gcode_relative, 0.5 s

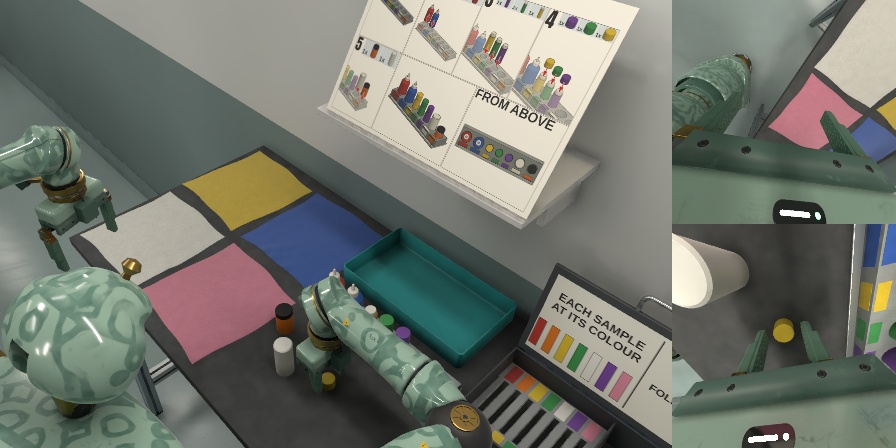R 508 -138 25, 0 0 -100, 94 -34 0, 46. L 438 331 221, 0 -1 -100, 100 0 0, 110. Base. Camera -45 -443 962, 67 35 -66, 46 -89 0

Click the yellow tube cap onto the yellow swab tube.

T1 G91 G1 X0.1 Y0.3 Z-8.9
